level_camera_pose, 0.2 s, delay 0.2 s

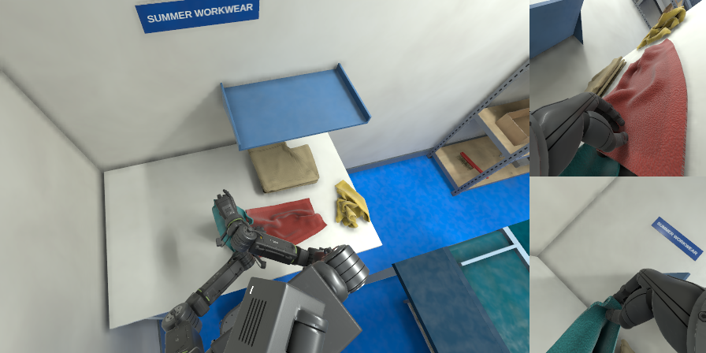R -122 974 398, -30 78 55, -38 -63 68, 2, tips 14 27 104, 18 42 105, 4 42 105, -11 38 102, -24 74 92. L 50 1198 328, 11 97 24, -41 26 -87, 10, tips 12 -29 104, 17 -52 105, 3 -52 106, -10 -52 102, -23 -55 92. Base. Camera 1214, 5 88 47, 100 -6 0
R470743349470578555462437568002t500500500i500500500m500500500r500500500l500500500 L513800332511597524459526413010t500500500i500500500m500500500r500500500l500500500 B500500500

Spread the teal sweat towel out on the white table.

R467739351468576556462435566000t501519493i498486494m500494497l500499500 L512801332511597523459526413020t503510502r500499500
